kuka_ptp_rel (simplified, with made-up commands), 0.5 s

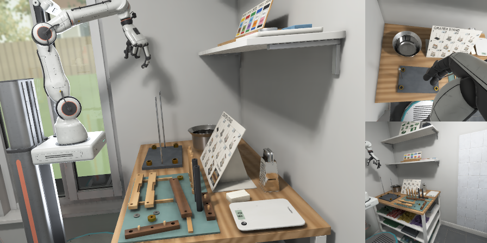R joints -27 -14 90 -39 110 24, 399 218 580, -31 37 -87, 80 -40 -46, 106, tips 22 4 177, 34 131 178, 9 131 178, -15 57 94, -30 56 85. Torso joints 586. Base. Camera 591 -1390 554, 3 98 -21, 100 -5 -8

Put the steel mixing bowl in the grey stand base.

PTP_REL {A1 8.13, A2 3.19, A3 3.09, A4 9.47, A5 2.46, A6 7.29}
GRIP(89.8)
SET_thumb({thumb_x 0.0, thumb_y 6.3, thumb_z -0.1})
SET_index({index_x -0.1, index_y -7.6, index_z 0.3})
SET_middle({middle_x -0.1, middle_y -6.9, middle_z 0.0})
